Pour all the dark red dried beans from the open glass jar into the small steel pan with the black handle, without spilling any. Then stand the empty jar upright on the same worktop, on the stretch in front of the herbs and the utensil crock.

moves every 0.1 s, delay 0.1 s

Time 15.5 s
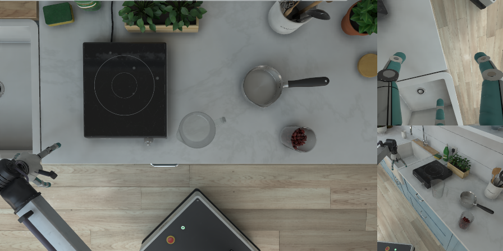C592 R372795206500600500430500429142t500418647i571541647m429541647e390733188

hold
R501500499501501501500
R503500496503504503500
R506499493505507506500
R508498490507510509500
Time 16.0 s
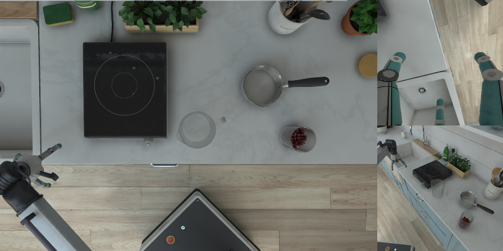C592 R373795205497600503427500431142t500418647i571541647m429541647e391733186

R513496488509514512500
R518492487511519516500
R524488487512524521500
R529482489512527524500
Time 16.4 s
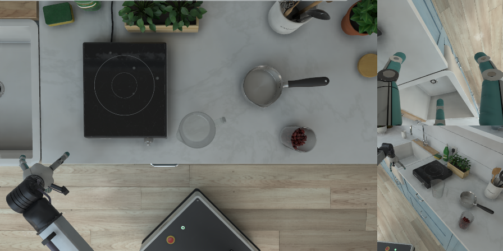C592 R378793201480596518414492449142t500418647i571541647m429541647e405733174

R535478492511528526500
R539474496509529527500
R543473499507529528500
R546471503505529528500
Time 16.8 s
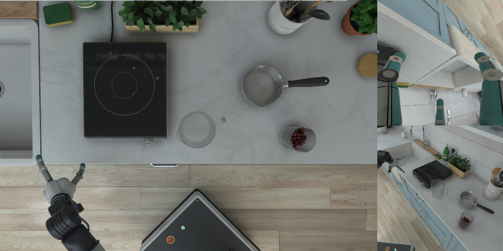C592 R393783199459580543409463484142t500418647i571541647m429541647e430733155

R550470506504528528500
R554469510503528529500
R559469513502528529500
R563470515502527530500
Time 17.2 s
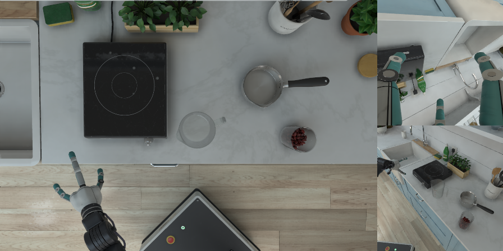C592 R414770203452559565431429515142t500418647i571541647m429541647e454733143

R566472517501526529500
R567474519501526528500
R568476520501525527500
R570479521501523526500
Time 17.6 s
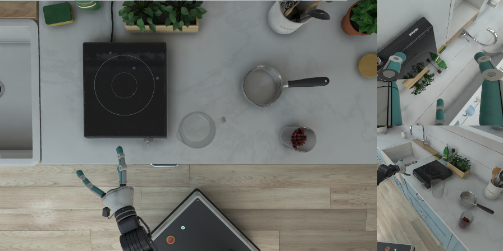C592 R441758211459540582475409533142t500418647i571541647m429541647e474733138

R571482521500522525500
R571484521500521524500
R572486519501521523500
R573488517501520523500
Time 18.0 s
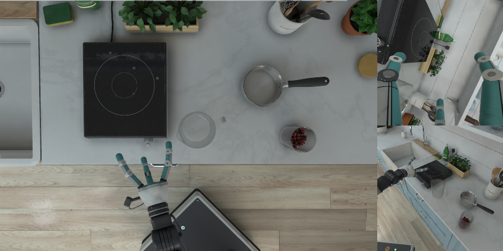C592 R471751220473528592519408534142t500418647i571541647m429541647e491733139

R574489514501519522500
R575491511501519522500
R576493507501519522500
R576495503502518522500
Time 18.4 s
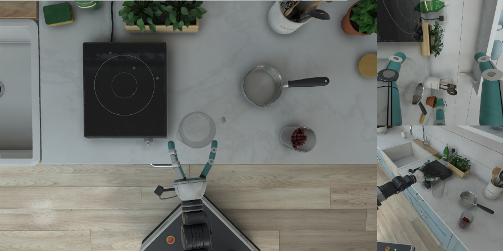C592 R502747226491521597556420523142t500418647i571541647m429541647e507733141

R576496498502518522500
R576498495502518523500
R576499491502518523500
R576500488503518522500
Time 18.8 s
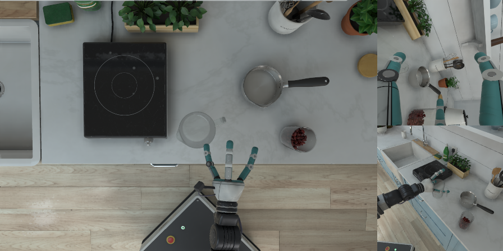C592 R533745225508519598582443504142t500418647i571541647m429541647e523733141

R575500484504518522500
R574500481505517522500
R570500478506517521500
R565501477506516519500
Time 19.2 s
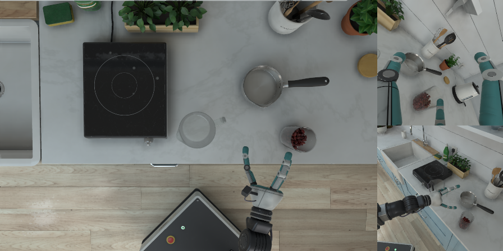C592 R564745219526519595594473480142t500418647i571541647m429541647e539733137

R553501480505513516500
R541501484504510512500
R529500487503508508500
R521500490503506506500
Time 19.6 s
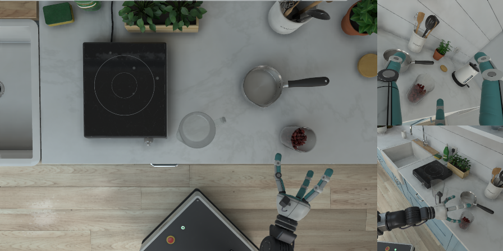C592 R585745211537519591593495463142t500418647i571541647m429541647e551733133

R513500493
hold
R501500499500501500500
hold
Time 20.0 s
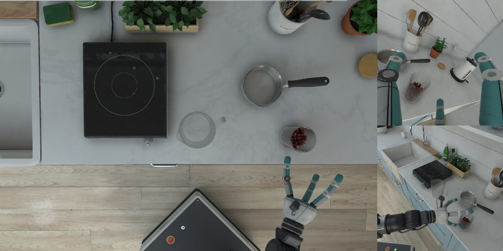C592 R589745209540519590591500459142t500418647i571541647m429541647e554733131

hold
Rt500497499i499499500m501499500
Rt500485492i497498500m503498500
hold
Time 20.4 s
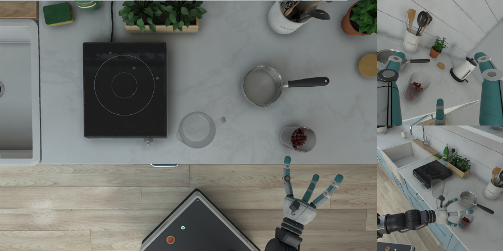C592 R589745209541519589591500459142t500416646i570540647m430540647e554733131

Ri496498500m504498500
Ri495497500m505497500
Ri495497500m505497500
Ri494497500m506497500
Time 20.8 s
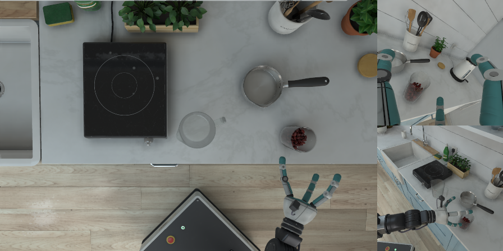C592 R589745209541519589591500459142t500403639i564537647m436537647e554733131

Ri495497500m505497500
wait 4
R500501500
R500506500e501505500
R500512500e501512500
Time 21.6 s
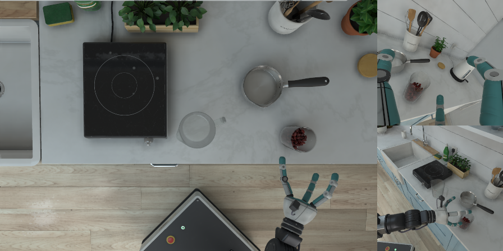C592 R589745209541519589591500459138t500403639i558534647m442534647e554733131

R500518500e501518500
R500523500e501521500
R500528500e501523501
R500529501e501523501
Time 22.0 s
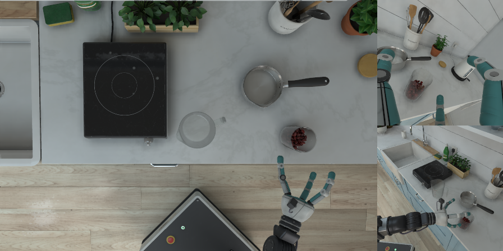C592 R589752209540519589591500459138t500403639i558534647m442534647e554740131

R500528500e501523501
R500528500e501523500
R500526500e501523500
R500525500e501523500
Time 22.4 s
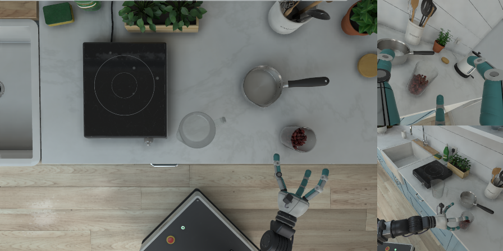C592 R589763209540521589591500459138t500403639i558534647m442534647e554750132

R500526500e501523500
R500526500e501523500
R500526500e501523500
R500526500e500523500
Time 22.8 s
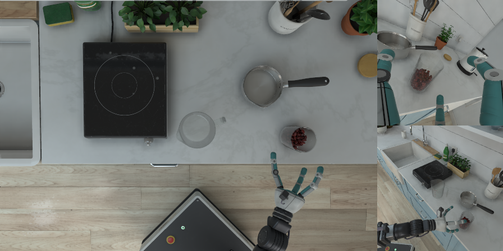C592 R590773209540521589591500459138t500403639i558534647m442534647e554760132

R500526500e501523500
R500526500e501523500
R500525500e500523500
R500523500e500523500
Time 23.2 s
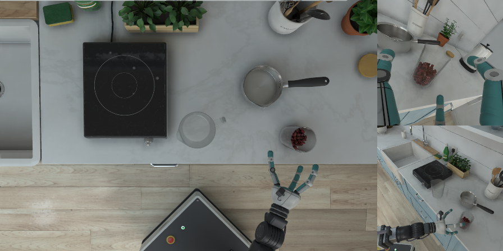C592 R590783209540520589591500459138t500403639i558534647m442534647e554770132

R500518500e500522499
R500512500e500514499
hold
hold
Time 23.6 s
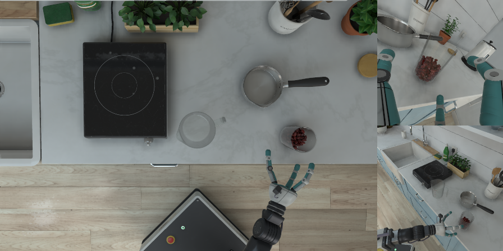C592 R590790209541519589591500459138t500403639i558534647m442534647e554779131

hold
R502501505
R505502511499500501500
R510505521498500501500
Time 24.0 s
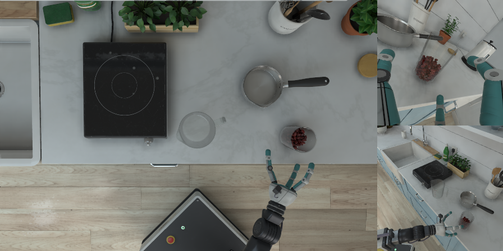C592 R590790209541519589591500459138t500403639i558534647m442534647e554779132

R514508528496500502500
R515509532496500502500
R514507531497500502500
R512504525
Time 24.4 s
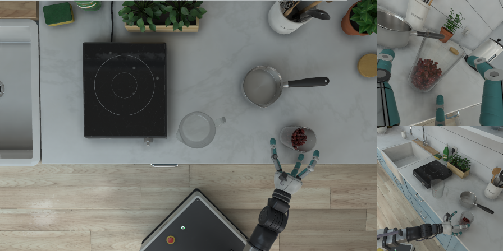C592 R595793220540524589591500459138t500403639i558534647m442534647e559779143

R510501520
R506500513
R503500509
hold
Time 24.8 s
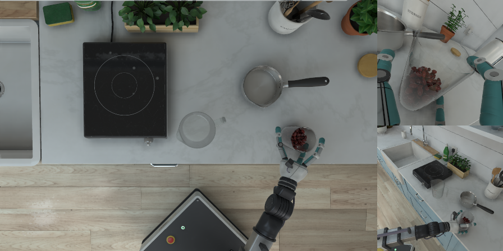C592 R599794229540525588591500459138t500403639i558534647m442534647e564779152

R501500501
hold
hold
Rt500513506i492495500m508495500
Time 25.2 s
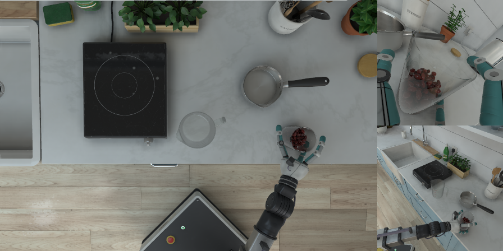C592 R599794230540525588591500459138t500403639i558534647m442534647e564779153

Rt500523510i478488501m522488501
Rt500532512i478488501m522488501
Rt500532509i481489500m519489500
Rt500533505i483490499m518488498
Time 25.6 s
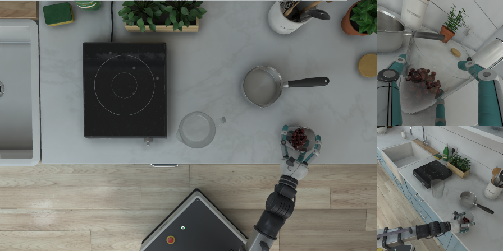C592 R599794230540525588591500459093t500429650i539523648m460526648e564779153

Rt500533503i483489498m518483496
Rt500535501i485486497
Rt500537500i488484498m515480497
Rt500537499i491483498m514480496
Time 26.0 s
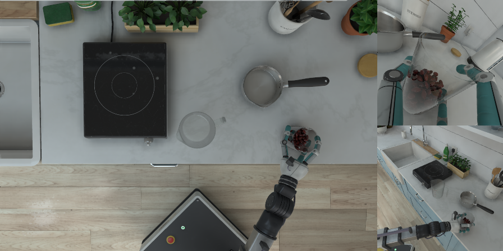C592 R599794230540525588591501459088t500436652i533527648m462531648e564779153

Rt500538499m513479497
Ri492482499m512479497
hold
R500499500
R500495500e500496500
R500488500e500489500
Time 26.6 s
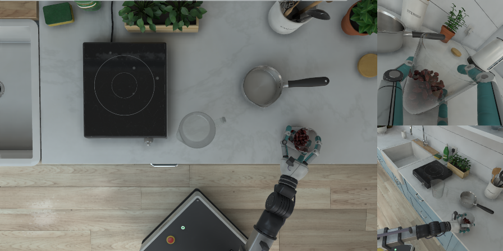C592 R599795230540525588591501459088t500438652i534529648m462533648e564779153

R500480500e500482500
R500473500e500478499
R500470500e500477499
R500471499499500500500e500476499
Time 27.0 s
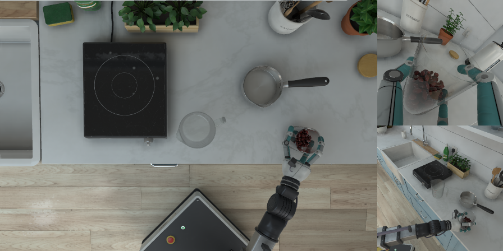C592 R599788230540525588591500459088t500438652i534529648m462533648e564772153

R499473499e500477499
R499473499e500477499
R499473500e500477500
R500474500e500477500
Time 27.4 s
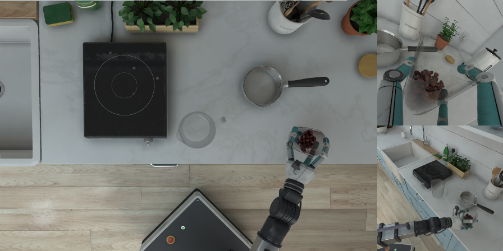C592 R599777230540524589591500459088t500438652i534529648m462533648e564762153

R500476500e501477500
R500480499e501477500
R500488499
hold
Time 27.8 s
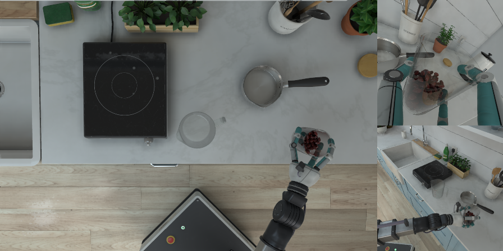C592 R599768230540525588591500459088t500438652i534529648m462533648e564752153

hold
hold
hold
R498501502498500499500
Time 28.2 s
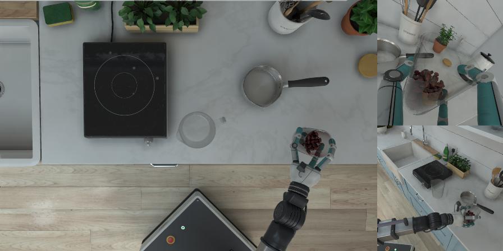C592 R599767230540525588591500459088t500438652i534529648m462533648e564751153

R496504505496500498500
R493508510492501495500
R491512513488502493500
R489513516486503491500
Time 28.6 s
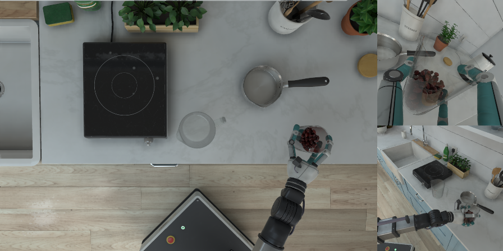C592 R597769233542529586591491458088t500438652i534529648m462533648e562751156

R488513516486503489500
R488513516485503489500
R489512515485502489500
R490509515485502489500
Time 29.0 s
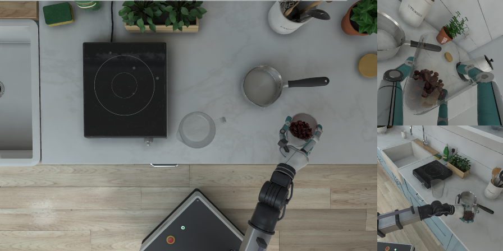C592 R593775239551539577586469459088t500438652i534529648m462533648e555751167

R490508514485502488500
R490507513485502488500
R491506512485501489500
R491505512485501489500
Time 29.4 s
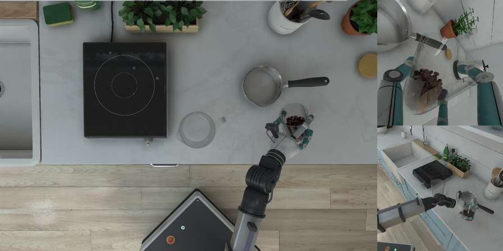C592 R589778245560545566578447466088t500438652i534529648m462533648e547751178

R491504512485501489500
R491502511485501489500
R492501510485501489500
R494500509486501489500
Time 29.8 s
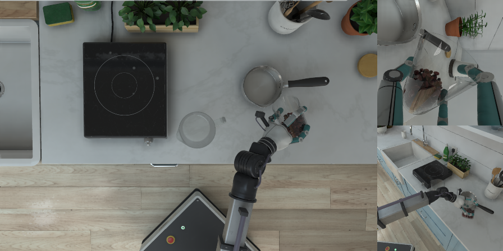C592 R586780249568547556567429478088t500438652i534529648m462533648e540751189

R494499509487500490500
R496499506491500493500
R497499503494500495500
hold
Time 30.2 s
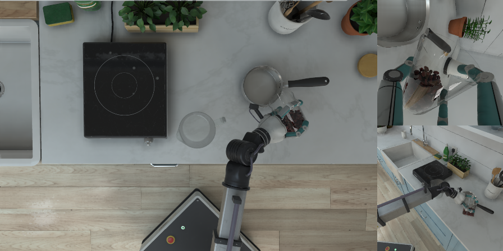C592 R584780252574547548558419490088t500438652i534529648m462533648e535751197

hold
hold
hold
R499500501497500498500
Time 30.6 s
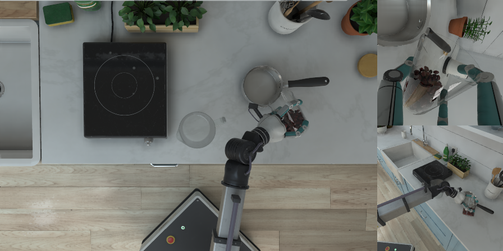C592 R584779252575546547556418491088t500438652i534529648m462533648e535751198

R498499502494500495500
R495497505491500493500
R494496506488500491500
R493495507485501490500
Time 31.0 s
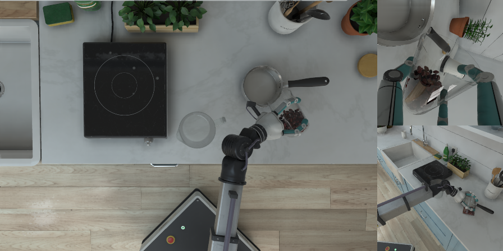C592 R583779254578545543550413499088t500438652i534529648m462533648e533751201

R493495508484501490500
R493494508484500491500
R495495507484500491500
R495495506485500492500
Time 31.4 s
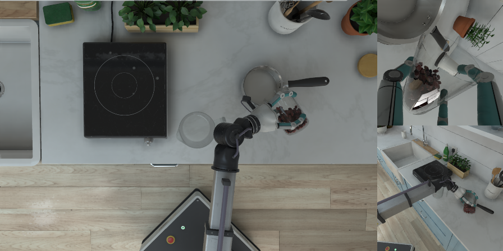C592 R580777256585542533538409518088t500438652i534529648m463533648e527751210

R495496506486500493500
R496495505488500495500
R497496504490500496500
R497497504491501496500
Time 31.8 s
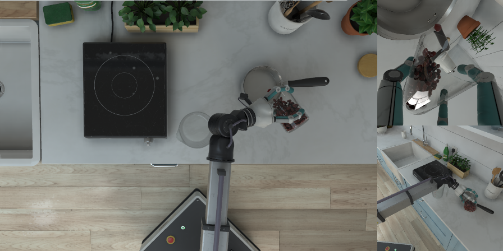C592 R579775259588539526529411535088t500438652i534529648m463533648e524751217

R497497504492501496500
R497497504492500497500
R497497504492500497500
R497497503492501497500
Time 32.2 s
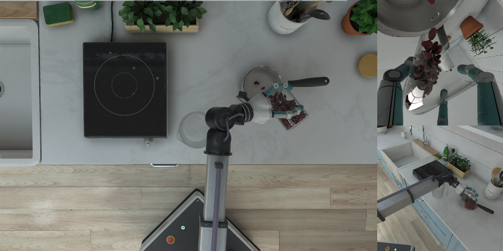C592 R578774260590537521525414545088t500438652i534529648m463533648e522751222

R497498504492501497500
R497497504492501498500
R497497504492501498500
R497497504492501498500
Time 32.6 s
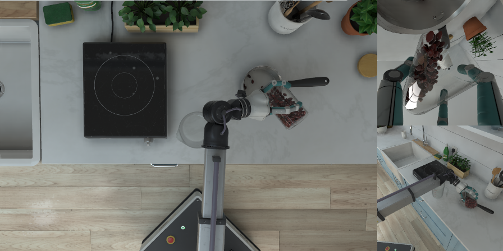C592 R576773262592535516522419554088t500438652i534529648m463533648e520751226

R497497504492501498500
R497497504492501498500
R497497504492502498500
R497497504492502498500
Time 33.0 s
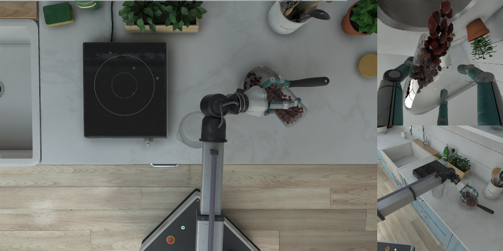C592 R575772263594534511520424562088t500438652i534529648m463533648e518751231

R497497504492501498500
R497496504493501498500
R497495504493501497500
R498495503494501498500
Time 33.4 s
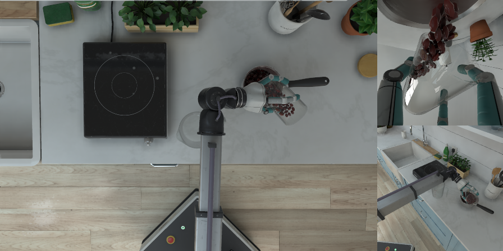C592 R574771265595531506519431570088t500438652i534529648m463533648e517751236

R498497502496501499500
hold
R500499500
R501499500500500500500
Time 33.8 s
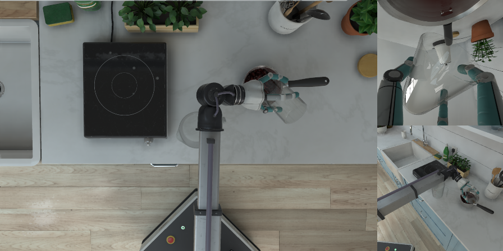C592 R574770266595530503518434573088t500438652i534529648m463533648e516751239

hold
hold
hold
hold
